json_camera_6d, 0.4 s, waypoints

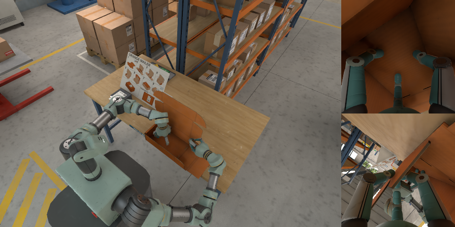R 128 174 1271, -55 -41 73, -79 53 -29, 2, tips 0 -16 146, 6 0 140, -5 -2 139. L -40 163 1341, 6 57 82, 63 -66 42, 73, tips 0 45 147, 40 -20 146, -38 -22 146. Base. Camera 1952, 1 -64 -76
{"right": {"position": [0.128, 0.174, 1.271], "rotation": [0.269, 0.738, 0.619, -0.792, 0.535, -0.294], "gripper": 0.002, "thumb": [0.000, -0.016, 0.146], "index": [0.006, 0.000, 0.140], "middle": [-0.005, -0.002, 0.139]}, "left": {"position": [-0.040, 0.163, 1.341], "rotation": [-0.776, -0.490, 0.396, 0.628, -0.657, 0.418], "gripper": 0.073, "thumb": [0.000, 0.045, 0.147], "index": [0.040, -0.020, 0.146], "middle": [-0.038, -0.022, 0.146]}, "base": [0.000, 0.000, 0.000]}

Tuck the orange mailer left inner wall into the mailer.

{"right": {"position": [0.128, 0.173, 1.270], "rotation": [0.270, 0.738, 0.619, -0.792, 0.536, -0.293], "gripper": 0.003, "thumb": [0.000, -0.011, 0.144], "index": [-0.007, -0.004, 0.132], "middle": [0.007, -0.004, 0.131]}, "left": {"position": [-0.040, 0.167, 1.343], "rotation": [-0.780, -0.485, 0.395, 0.623, -0.661, 0.418], "gripper": 0.075, "thumb": [0.000, 0.045, 0.147], "index": [0.037, -0.025, 0.146], "middle": [-0.040, -0.022, 0.147]}, "base": [0.000, 0.000, 0.000]}
